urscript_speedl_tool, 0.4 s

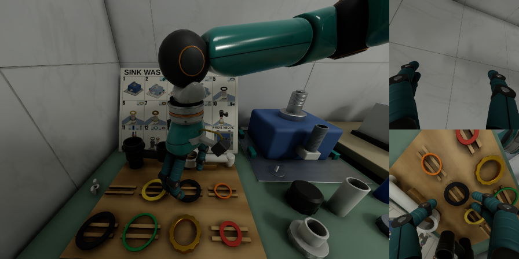R -13 237 210, 1 100 0, -60 1 -80, 66, tips 0 -42 146, 12 41 147, -12 41 147. L -145 -622 118, -77 10 63, 20 97 10, 126, tips 0 75 145, 12 -74 147, -12 -74 147. Base. Head -27 29. Camera 280, 0 48 88, 100 0 0

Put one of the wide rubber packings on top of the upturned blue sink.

speedl(in_tool([0.001, 0.002, 0.010, 0.00, 0.00, 0.00]), a=5) # right
rq_move(120) # right
set_thumb([0.000, 0.000, 0.000]) # right
set_index([0.000, 0.000, 0.000]) # right
set_middle([0.000, 0.000, 0.000]) # right
speedl(in_tool([0.000, 0.000, 0.000, 0.00, 0.00, 0.00]), a=5) # left
rq_move(0) # left
set_thumb([0.000, 0.000, 0.000]) # left
set_index([0.000, 0.000, 0.000]) # left
set_middle([0.000, 0.000, 0.000]) # left
set_base([0.000, 0.000, 0.000])
set_head([0.00, 0.00])
